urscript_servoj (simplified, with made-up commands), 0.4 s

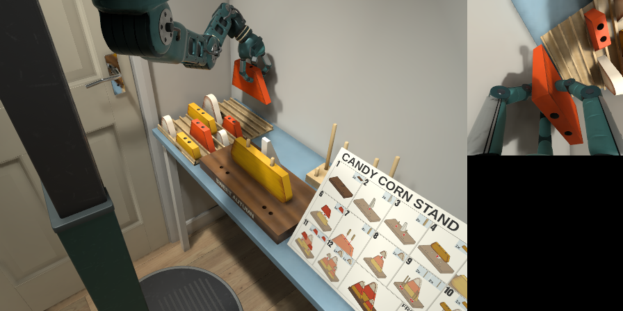R joints -45 54 46 -49 -95 -82, 576 344 204, 26 2 -97, -56 82 -13, 27, tips 0 -20 150, 23 14 152, -16 9 150. Torso joints 699. Base. Camera -94 -629 780, 39 67 -63, 86 -51 -2
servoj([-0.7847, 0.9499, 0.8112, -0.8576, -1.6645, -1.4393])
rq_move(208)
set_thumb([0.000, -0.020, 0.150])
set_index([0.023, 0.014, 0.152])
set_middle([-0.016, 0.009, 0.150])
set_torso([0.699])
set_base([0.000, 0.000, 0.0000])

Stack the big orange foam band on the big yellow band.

servoj([-0.7831, 0.9469, 0.7960, -0.8557, -1.6510, -1.4267])
rq_move(234)
set_thumb([0.000, -0.013, 0.147])
set_index([0.006, 0.003, 0.144])
set_middle([-0.007, 0.004, 0.145])
set_torso([0.745])
set_base([0.000, 0.000, -0.0002])
